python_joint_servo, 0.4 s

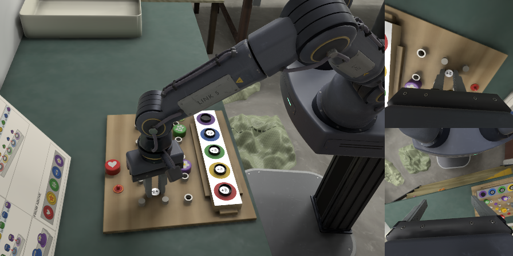R joints -14 7 28 107 -18 81 46, 312 -84 306, 0 0 -100, 0 100 0, 110. L joints 24 48 6 78 -30 52 -67, 536 380 22, 0 0 -100, 91 42 0, 20. Torso joints 528. Base. Camera 491 890 679, -4 -74 -67, -100 -2 7
right.servo_j([-0.237, 0.114, 0.481, 1.873, -0.317, 1.415, 0.811])
right.gripper.move(0.110)
left.servo_j([0.412, 0.833, 0.108, 1.353, -0.529, 0.908, -1.166])
left.gripper.move(0.020)
torso.move(0.528)
base.move(0.000, 0.000, 0.000)

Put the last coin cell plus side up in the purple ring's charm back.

left.servo_j([0.407, 0.816, 0.112, 1.353, -0.524, 0.925, -1.167])
left.gripper.move(0.017)
